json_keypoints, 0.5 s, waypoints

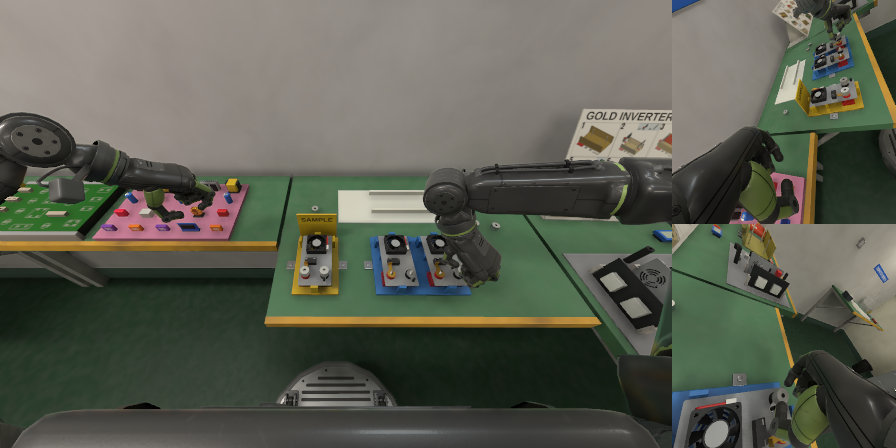R 335 -279 49, 0 0 -100, -59 -81 0, 12, tips 17 28 106, 17 66 108, 7 44 74, -10 40 66, -21 39 59. L 421 303 148, 0 0 -100, -57 82 0, 15, tips 17 -26 106, 17 -68 108, 6 -44 74, -10 -40 66, -21 -39 60. Base. Head 0 50. Camera 99 0 500, 64 0 -77, 0 -100 0
{"right": {"points": [334.6, -278.8, 168.6, 344.4, -266.3, 48.6, 325.4, -292.2, 48.7], "thumb": [17.2, 27.9, 106.2], "index": [17.3, 66.1, 107.6], "middle": [6.7, 43.9, 73.9], "ring": [-9.9, 40.0, 65.8], "little": [-21.4, 39.0, 59.4]}, "left": {"points": [421.5, 303.1, 268.3, 411.1, 317.2, 148.3, 430.9, 288.8, 148.2], "thumb": [17.1, -26.1, 106.2], "index": [17.3, -67.9, 107.6], "middle": [6.4, -43.5, 73.7], "ring": [-9.8, -40.4, 66.3], "little": [-21.3, -39.2, 59.7]}, "base": [0.0, 0.0, 0.000], "head": [-0.002, 0.872]}

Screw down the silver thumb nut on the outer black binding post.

{"right": {"points": [334.8, -277.5, 167.5, 345.4, -268.5, 47.6, 324.6, -285.9, 47.5], "thumb": [17.1, 30.1, 105.5], "index": [17.8, 60.4, 106.9], "middle": [6.7, 43.3, 73.4], "ring": [-10.0, 40.0, 65.9], "little": [-20.7, 39.2, 58.9]}, "left": {"points": [421.2, 303.4, 268.4, 410.8, 317.5, 148.4, 430.8, 288.7, 148.4], "thumb": [17.0, -26.0, 106.2], "index": [17.0, -68.2, 108.1], "middle": [6.4, -43.6, 73.6], "ring": [-9.8, -40.5, 66.3], "little": [-20.8, -39.0, 59.2]}, "base": [0.0, -0.1, 0.000]}
